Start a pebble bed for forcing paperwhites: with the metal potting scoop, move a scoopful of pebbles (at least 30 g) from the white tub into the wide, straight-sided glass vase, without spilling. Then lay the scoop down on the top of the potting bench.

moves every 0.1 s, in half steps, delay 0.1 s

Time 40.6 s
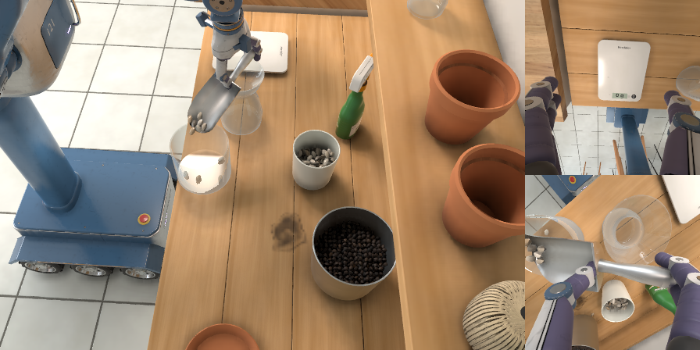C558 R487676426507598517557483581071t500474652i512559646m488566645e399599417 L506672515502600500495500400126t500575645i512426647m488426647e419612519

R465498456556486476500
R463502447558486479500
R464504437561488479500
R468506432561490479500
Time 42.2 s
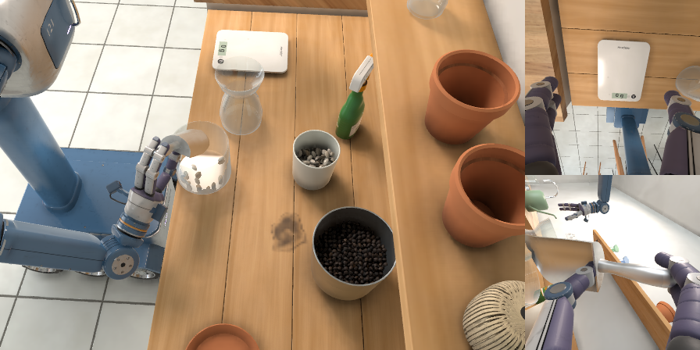C558 R456680375546447571481416450071t500474652i512559646m488565645e364657330 L506672514502600500495500400126t500575645i512426647m488426647e419612519

R506488520475486513500
R531490542451472524500
R540488555438470531500
R543486565434474534500
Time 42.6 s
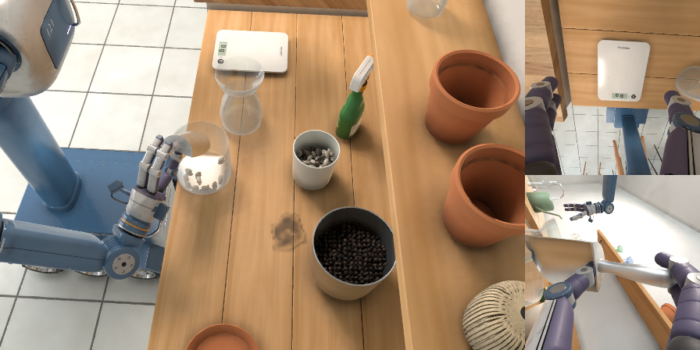C558 R460680378543460581490409461071t500474652i512559646m488565645e367652331 L506672514502600500495500400126t500575645i512426647m488426647e419612519

R537482571434480534500
R533480572434484531500
R515486546459492519500
hold
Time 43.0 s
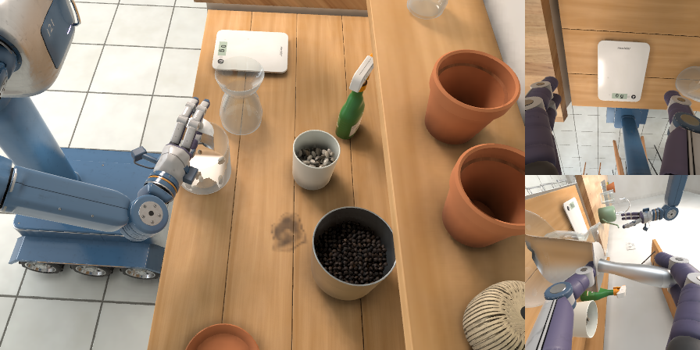C558 R470679394531514594516402509071t500474652i512559646m488565645e378629342 L506672514502600500495500400126t500575645i512426647m488426647e419612519

hold
hold
R491496494
hold
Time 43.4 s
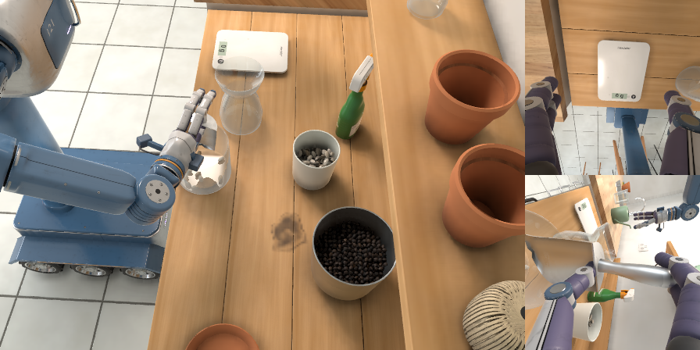C558 R471679396530521593519403516071t500474652i512559646m488565645e379625344 L506672514502600500495500400126t500575645i512426647m488426647e419612519

hold
hold
hold
hold
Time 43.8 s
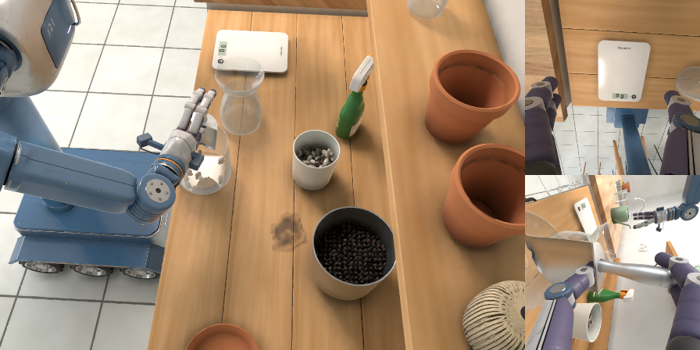C558 R471679397530521593519403516071t500474652i512559646m488565645e379625344 L506672515502600500495500400126t500575645i512426647m488426647e419612519

hold
hold
hold
hold
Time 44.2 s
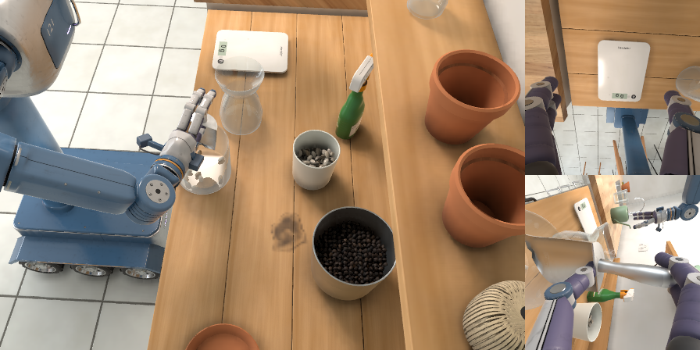C558 R471679397530520593519403515071t500474652i512559646m488565645e379625344 L506672515502600500495500400126t500575645i512426647m488426647e419612519

hold
hold
hold
hold
hold
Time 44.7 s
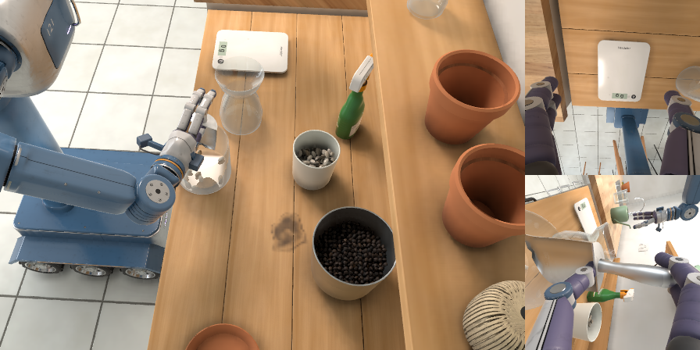C558 R471679396530520593519403515071t500474652i512559646m488565645e379625344 L506672514502600500495500400126t500575645i512426647m488426647e419612519

hold
hold
hold
hold
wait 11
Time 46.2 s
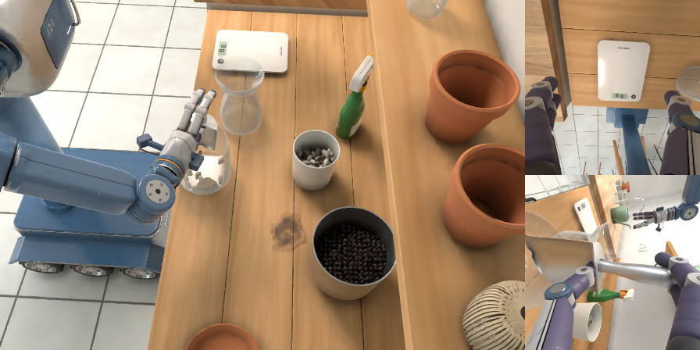C558 R471679396530520593519403515071t500474652i512559646m488565645e379625344 L506672514502600500495500400126t500575645i512426647m488426647e419612519

hold
hold
hold
hold
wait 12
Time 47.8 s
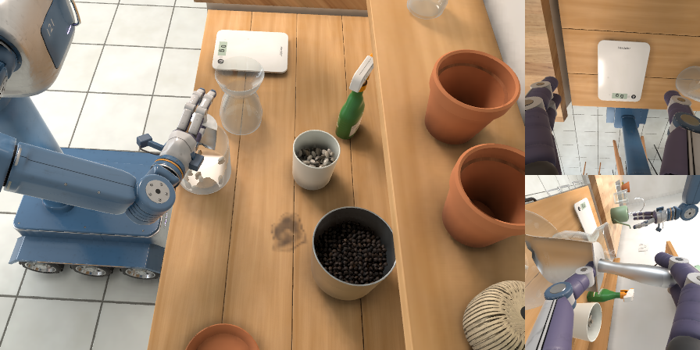C558 R471679396530520593519403515071t500474652i512559646m488565645e379625344 L506672514502600500495500400126t500575645i512426647m488426647e419612519

hold
hold
hold
hold
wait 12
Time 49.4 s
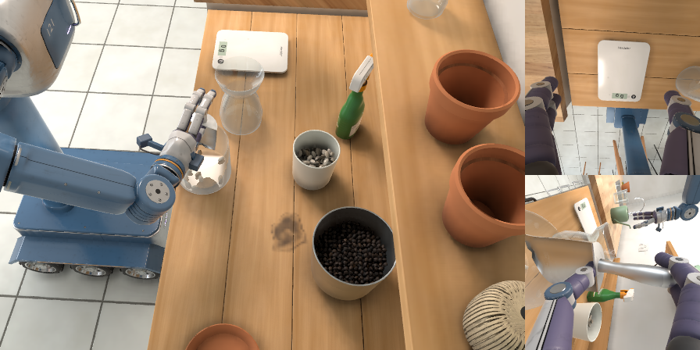C558 R471679396530520593519403515071t500474652i512559646m488565645e379625344 L506672514502600500495500400126t500575645i512426647m488426647e419612519

hold
hold
hold
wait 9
R478506510488500494500
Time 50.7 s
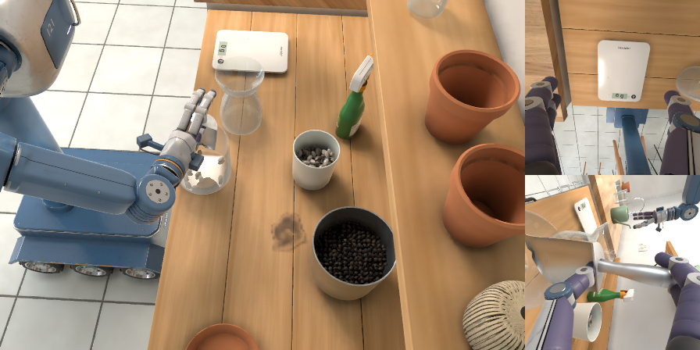C558 R471679396530520593519403515071t500474652i512559646m488565645e379625344 L506672514502600500495500400126t500575645i512426647m488426647e419612519

R467516526476498487500
R460518533470498484500
R462518529471500486500
R473532514483500493500
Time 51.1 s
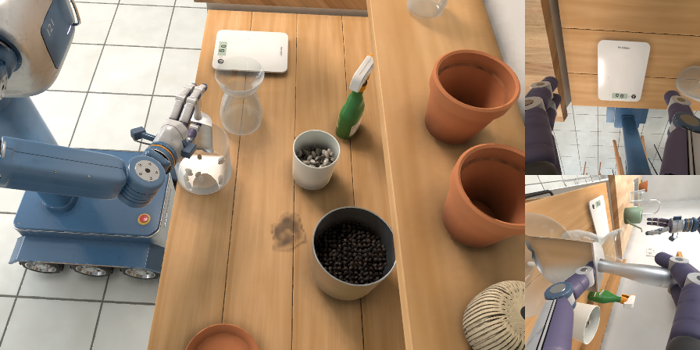C558 R467683403531533589509406532071t500474652i512559646m488565645e374624343 L506672514502600500495500400126t500575645i512426647m488426647e419612519

R483544500
R488540494
R490528492
R487516495
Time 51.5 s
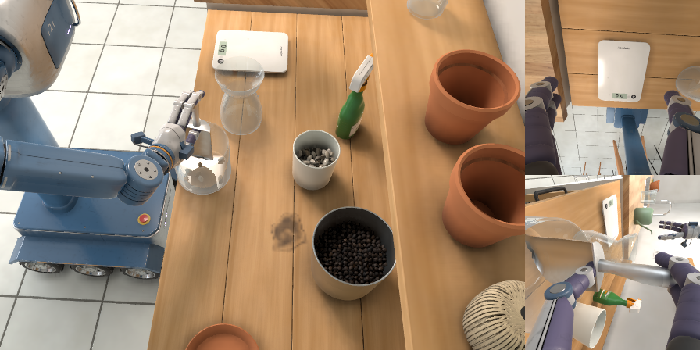C558 R466692404532536588506407536071t500474652i512559646m488565645e374626342 L506672514502600500495500400126t500575645i512426647m488426647e419612519

R486512497
R488504501
R492500503
R493498505
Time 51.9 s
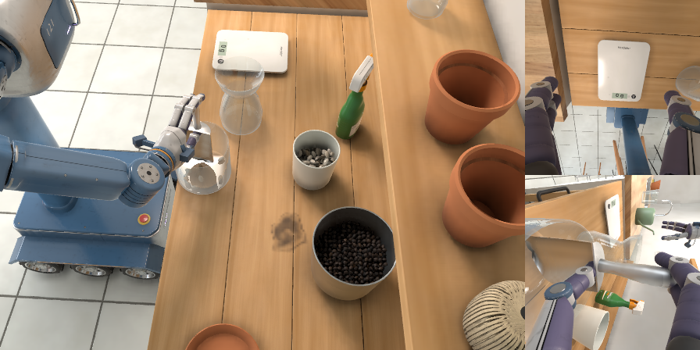C558 R465694405532536588506407536071t500474652i512559646m488565645e376626342 L506672514502600500495500400126t500575645i512426647m488426647e419612519

R492494503 L488504501
R490482500
R490468492500502500500
R489452484504502499500
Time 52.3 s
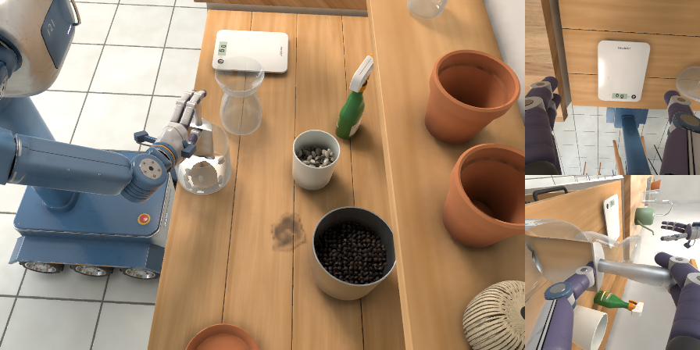C558 R466693407532537587507407537071t500474652i512559646m488565645e377624344 L506672514502600500495500400126t500575645i512426647m488426647e419612519

R486442476509500499500
R482442471510500498500
R482446471515500497500
R482466478
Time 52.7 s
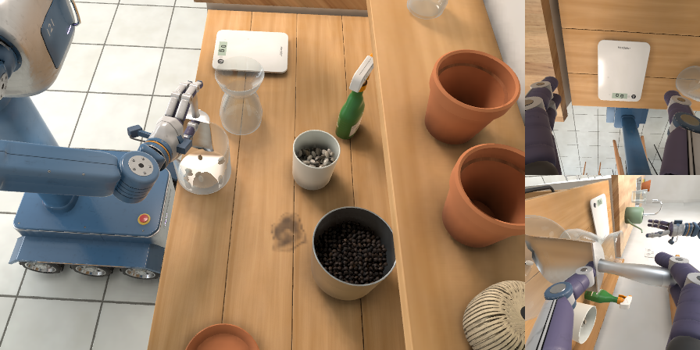C558 R466681403533530590504405530071t500474652i512559646m488565645e371626341 L506672514502600500495500400126t500575645i512426647m488426647e419612519

R485488489
R487496495501500502500
hold
hold
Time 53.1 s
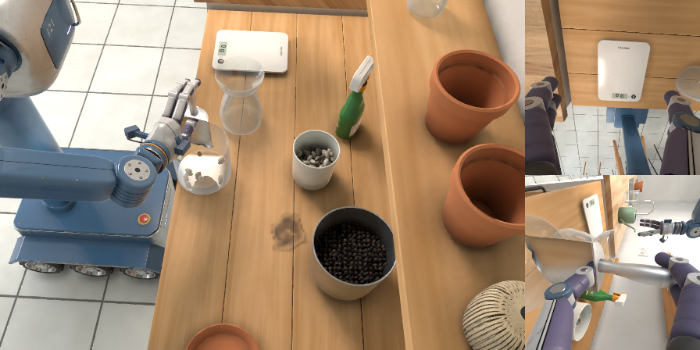C558 R466679401533527591504404527071t500474652i512559646m488565645e369628339 L506672514502600500495500400126t500575645i512426647m488426647e419612519

hold
hold
hold
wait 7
R490522502492500503500
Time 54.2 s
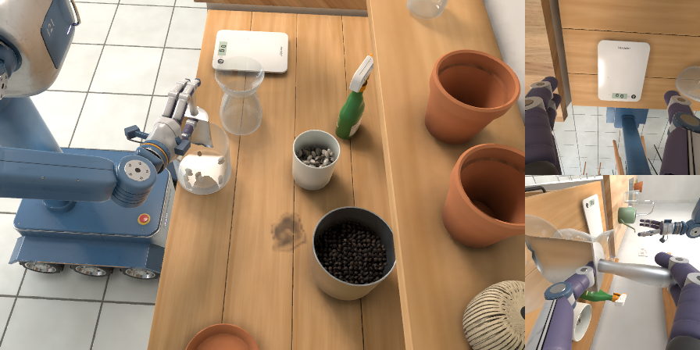C558 R466679401533527591504404527071t500474652i512559646m488565645e369628339 L506672514502600500495500400126t500575645i512426647m488426647e419612519

R491546508486500505500
R493556507486502505500
R492552498488502504500
R490538492
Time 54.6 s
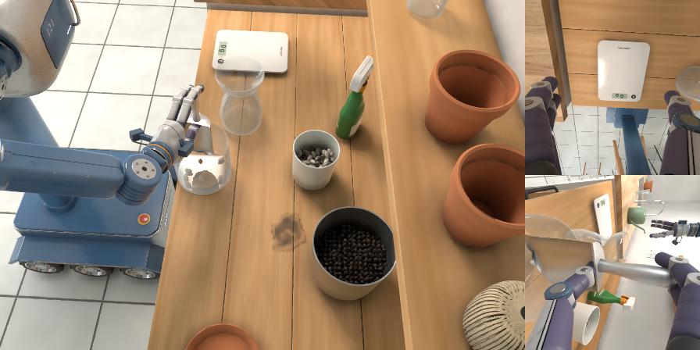C558 R466687404532534588506406534071t500474652i512559646m488565645e373626342 L506672515502600500495500400126t500575645i512426647m488426647e419612519

R489524491
R487514492
R487508492503500501500
R489502498
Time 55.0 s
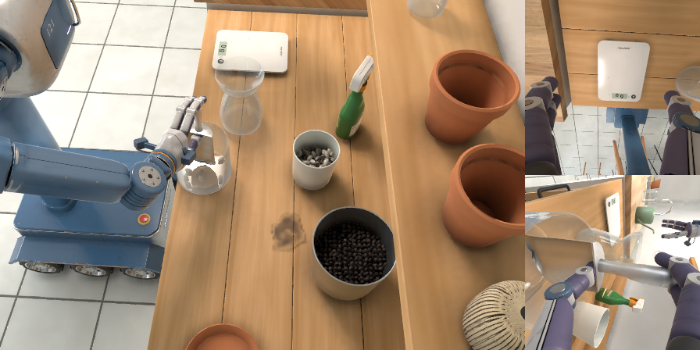C558 R466694403532536587506407536071t500474652i512559646m488565645e377627342 L506672514502600500495500400126t500575645i512426647m488426647e419612519

R489498505503502501500
R490498510503502501500
R490498510
R490498510503500501500
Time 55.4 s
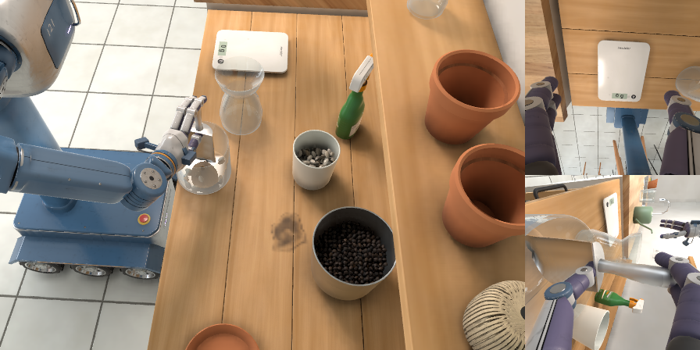C558 R466695405533534588506406534071t500474652i512559646m488565645e378627343 L506672514502600500495500400126t500575645i512426647m488426647e419612519

R490494507504500499500
R489480495504500499500
R488464486504500499500
R485450479504502499500
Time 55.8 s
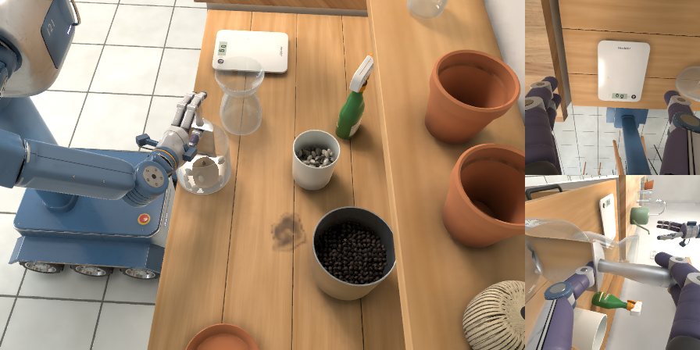C558 R466694407532531589505405531071t500474652i512559646m488565645e379626344 L506672515502600500495500400126t500575645i512426647m488426647e419612519

R485444474504500499500
R485442474504500499500
R485446479506500501500
R486466483
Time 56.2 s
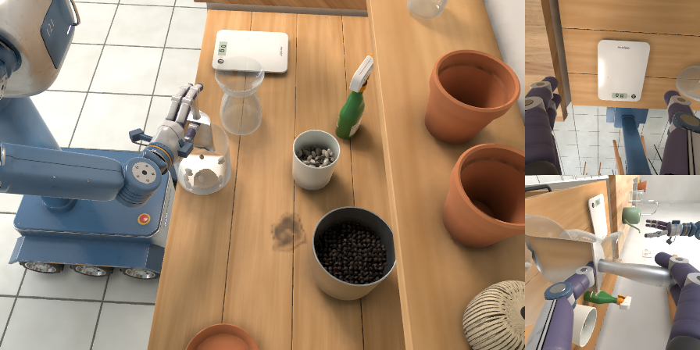C558 R466683403533528590504404528071t500474652i512559646m488565645e372627340 L506672514502600500495500400126t500575645i512426647m488426647e419612519

R486486490
hold
hold
R479504466525500495500
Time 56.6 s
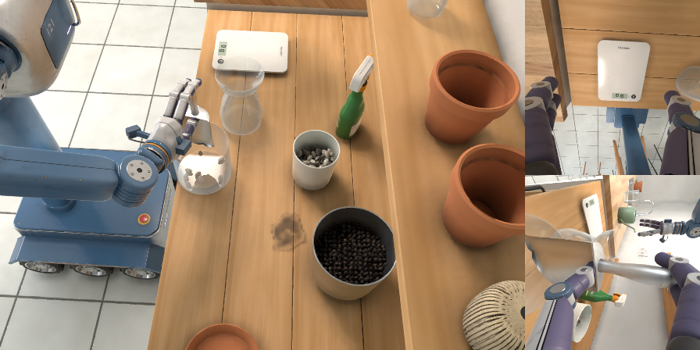C558 R466679402533526591504404527071t500474652i512559646m488565645e370628340 L506672514502600500495500400126t500575645i512426647m488426647e419612519

R469510434551502489500
R462512414562508484500
R456510412562512481500
R449502423560518481500
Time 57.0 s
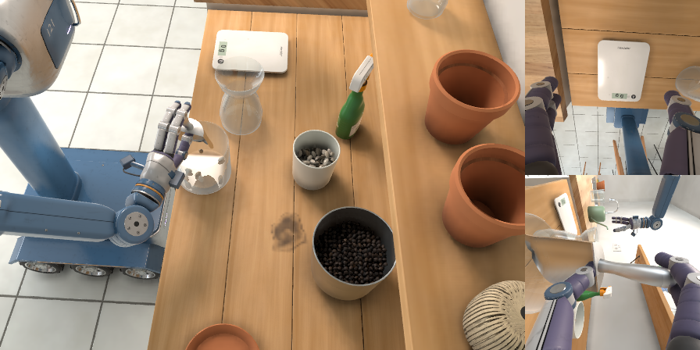C558 R462681389536489593494401491071t500474652i512559646m488565645e368643333 L506672514502600500495500400126t500575645i512426647m488426647e419612519

R443494440557522480500
R439490450556524478500
R439488457554528480500
R438492470552534483500
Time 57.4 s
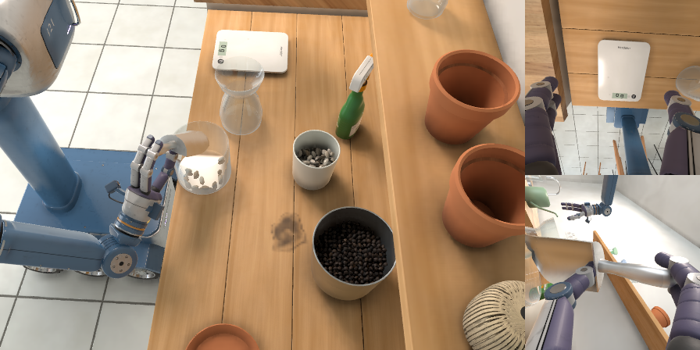C558 R454681377545446572474416453071t500474652i512559646m488565645e364657330 L506672515502600500495500400126t500575645i512426647m488426647e419612519

R440496483545536488500
R455494492528524495500
R481488496506504501500
R509480503477478506500
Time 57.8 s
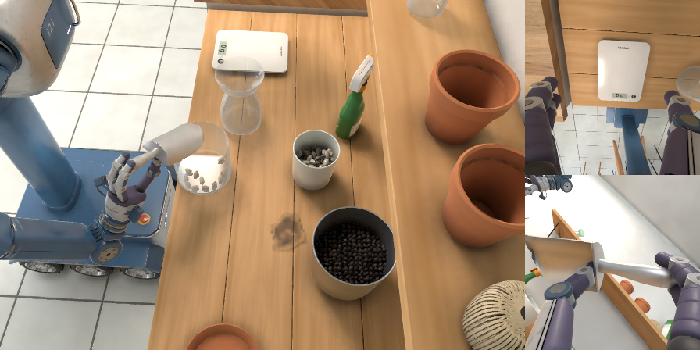C558 R446682373552427545457433440071t500474652i512559646m488565645e366660330 L506672515502600500495500400126t500575645i512426647m488426647e419612519

R532478512453460513500
R539482529438460519500
R538486547434466524500
R539484553432472532500
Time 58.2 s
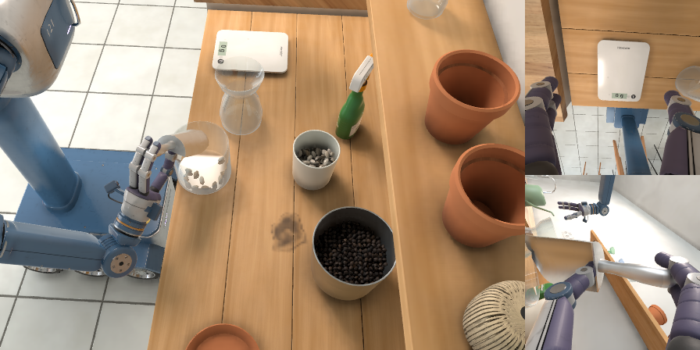C558 R456682379543455578478411460071t500474652i512559646m488565645e365657330 L506672514502600500495500400126t500575645i512426647m488426647e419612519

R543480555434476538500
R547476560436482545500
R546476563444486546500
R528482544465494530500
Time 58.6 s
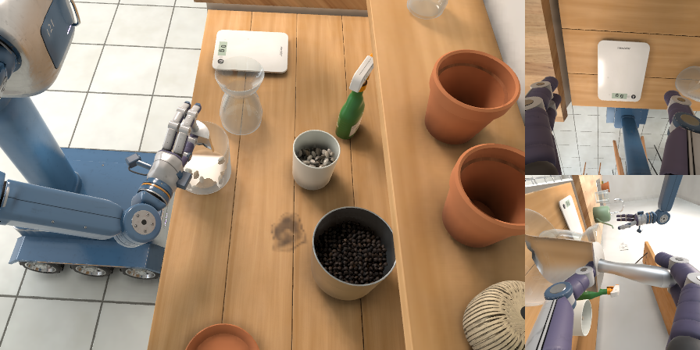C558 R468680392533508594510401505071t500474652i512559646m488565645e373637336 L506672514502600500495500400126t500575645i512426647m488426647e419612519

R504492517488500511500
hold
R488498489
hold
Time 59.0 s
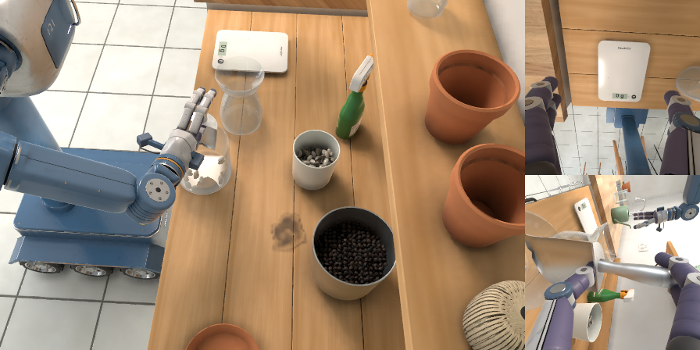C558 R471679396530521593519403516071t500474652i512559646m488565645e379625344 L506672514502600500495500400126t500575645i512426647m488426647e419612519

hold
R493496500
R492498498
R492498496
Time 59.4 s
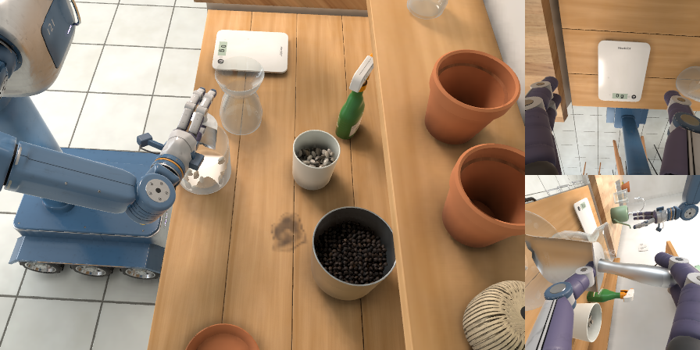C558 R471679397530520593519403515071t500474652i512559646m488565645e379625344 L506672515502600500495500400126t500575645i512426647m488426647e419612519

hold
hold
hold
R491470494501498502500
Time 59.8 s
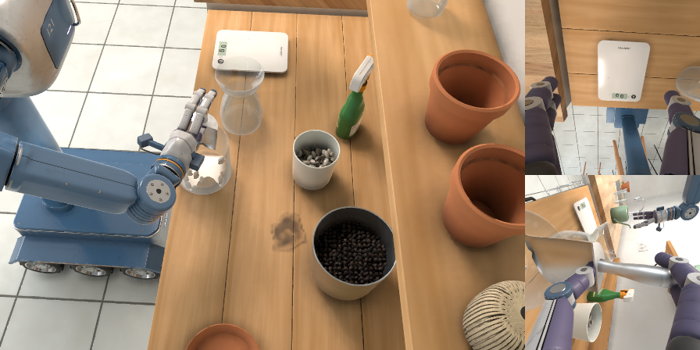C558 R471679397530520593519403515071t500474652i512559646m488565645e380625344 L506672514502600500495500400126t500575645i512426647m488426647e419612519

R490444490504498502500
R488432489506498501500
R490430490504500499500
R510434483505508497500
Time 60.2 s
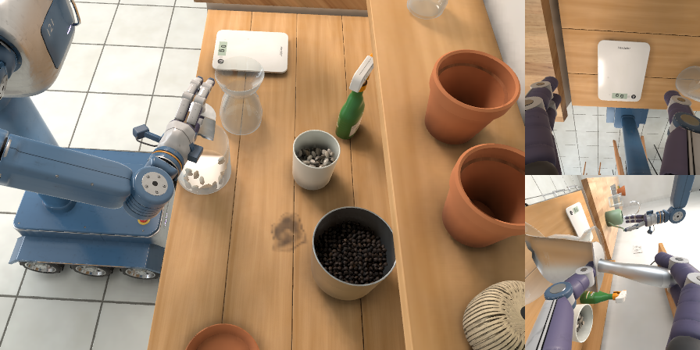C558 R471668396528518594519403513071t500474652i512559646m488565645e377623345 L506672514502600500495500400126t500575645i512426647m488426647e419612519

R535446473505518494500
R564474463505530489500
R583504455504538488500
R591524449501542487500
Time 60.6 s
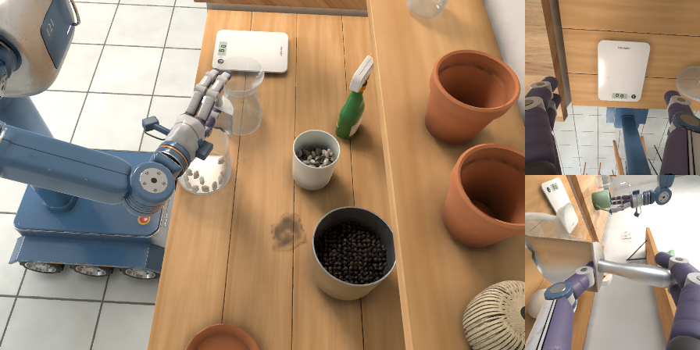C558 R483660390543513589514401508071t500474652i512559646m488565645e378620347 L506672514502600500495500400126t500575645i512426647m488426647e419612519

R588536448499544488500
R584546446496546491500
R582552446494546492500
R579556450494546495500
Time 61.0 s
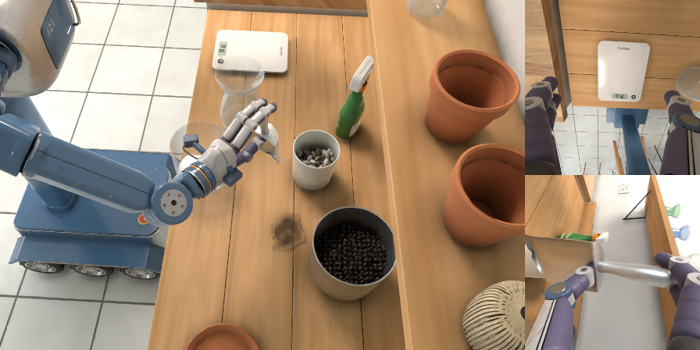C558 R504668378570509571508400506071t500474652i512559646m488565645e388622350 L506672514502600500495500400126t500575645i512426647m488426647e419612519

R579558452494546495500
R578556465493544493500
R577550481493538493500
R568544499495532493500
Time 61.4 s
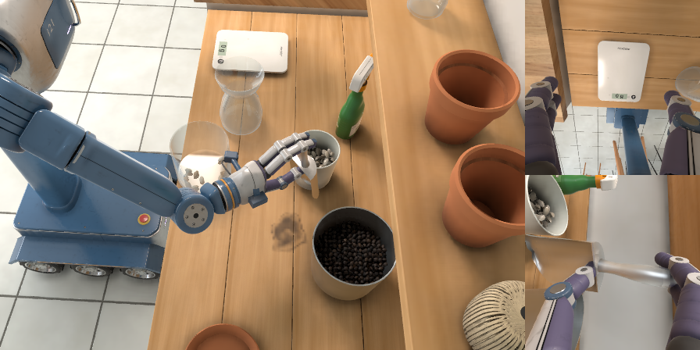C558 R523680369588508547505400508071t500474652i512559646m488565645e401627357 L506671514502600500495500400126t500575645i512426647m488426647e419612519

R556542514497526492500
R541540520499520491500
R526538521500514493500
R511524512
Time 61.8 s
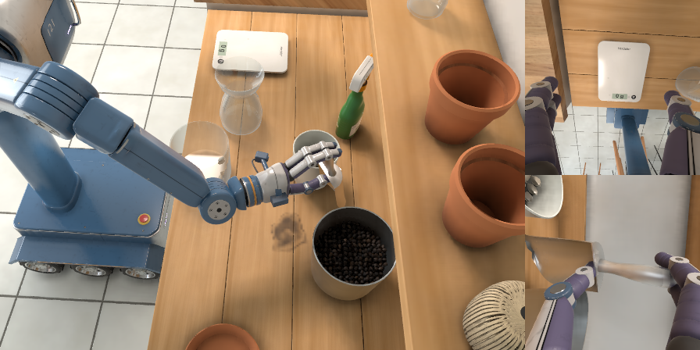C558 R536689372595503531501400509071t500474652i512559646m488565645e414633369 L506672515502600500495500400126t500575645i512426647m488426647e419612519

R497506502499504498500
hold
hold
hold
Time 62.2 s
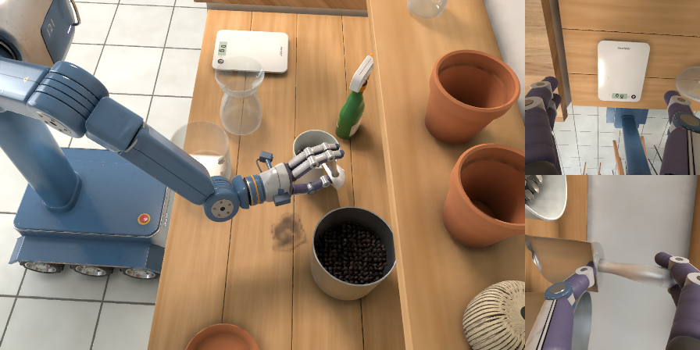C558 R537691373596502529500400509071t500474652i512559646m488565645e417636371 L506672514502600500495500400126t500575645i512426647m488426647e419612519

hold
hold
R495496496
hold
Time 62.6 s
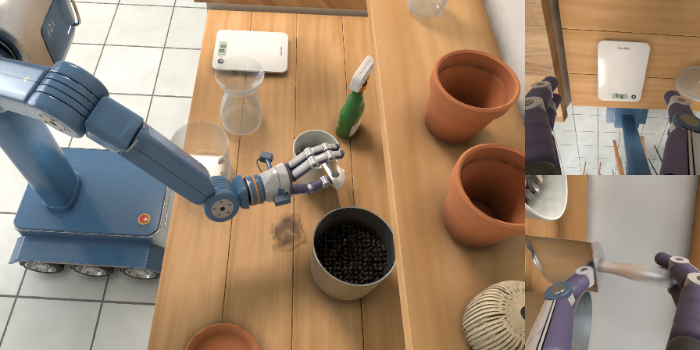C558 R537691373596502529500400509071t500474652i512559646m488565645e417635371 L506672514502600500495500400126t500575645i512426647m488426647e419612519

R493496497
hold
hold
R498504497499500506500
R503510493495500511500
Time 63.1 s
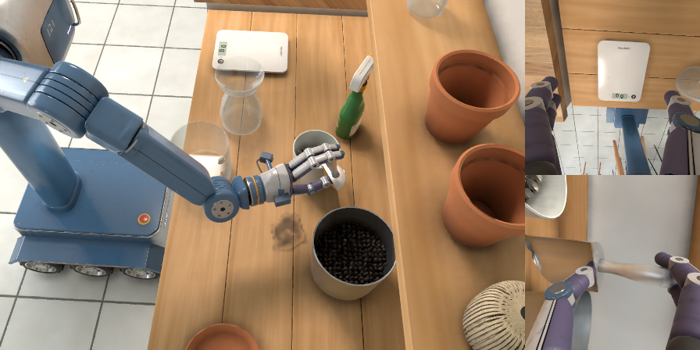C558 R537691372596503529500400509071t500474652i512559646m488565645e417636371 L506672514502600500495500400126t500575645i512426647m488426647e419612519

R503512491494502512500
R496512488495502513500
R489506488497502509500
R479500488496502505500
